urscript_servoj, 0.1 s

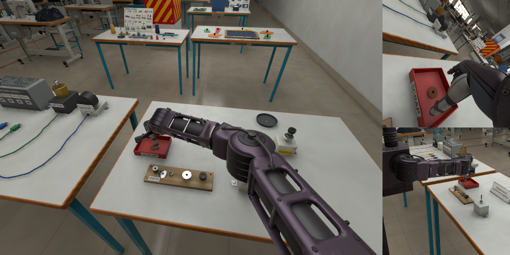R joints 79 -8 -95 54 57 -44 39, 595 203 60, 9 6 -99, 80 59 11, 60, tips 13 -11 103, 13 87 105, 5 37 62, -8 34 55, -18 33 50. Torso joints 637. Base. Camera 135 7 545, 74 6 -67, 9 -100 0
servoj([1.3844, -0.1357, -1.6528, 0.9461, 0.9977, -0.7725, 0.6852])
rq_move(66)
set_thumb([0.013, -0.011, 0.103])
set_index([0.013, 0.087, 0.105])
set_middle([0.005, 0.037, 0.062])
set_ring([-0.008, 0.034, 0.055])
set_little([-0.018, 0.033, 0.050])
set_torso([0.637])
set_base([0.000, 0.000, 0.0000])

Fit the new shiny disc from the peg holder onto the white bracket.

servoj([1.4104, -0.1154, -1.6403, 0.9959, 1.0005, -0.8051, 0.7019])
rq_move(67)
set_index([0.013, 0.089, 0.104])
set_little([-0.017, 0.033, 0.050])
